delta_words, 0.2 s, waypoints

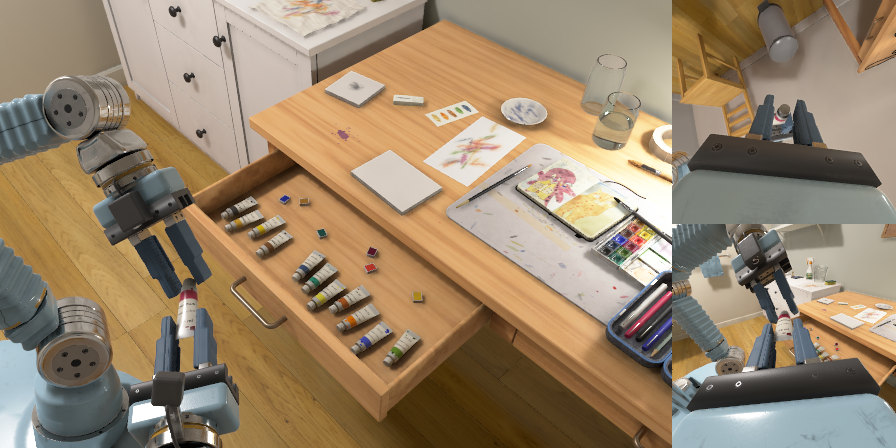R -168 551 374, -16 6 99, 97 -15 16, 27. L -182 551 444, 46 69 -56, 88 -45 18, 29. Camera 1548, -1 72 69, 100 1 0

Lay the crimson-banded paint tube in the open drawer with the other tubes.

R up 1 tipaway 3 ccw 1 tipright 14 close 1 L left 1 up 1 away 2 tipaway 19 ccw 9 tipleft 6
